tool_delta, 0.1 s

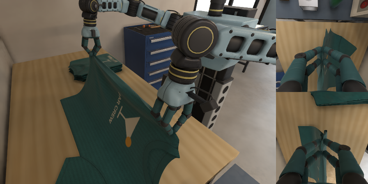R -246 297 783, -10 99 -7, 83 12 54, 1, tips 18 -7 132, 19 9 132, -19 8 132, -19 -9 132. L 80 298 277, -10 99 -6, -84 -12 -54, 1, tips 19 10 131, 19 -7 131, -19 -9 131, -19 9 132. Base. Camera 546, 0 58 82, 100 0 0

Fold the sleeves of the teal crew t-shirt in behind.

R500488490501500500499t500528482i500461471m500461471r500537472 L500512489498500500499t500474484i500538471m500537473r500463471 B500500500
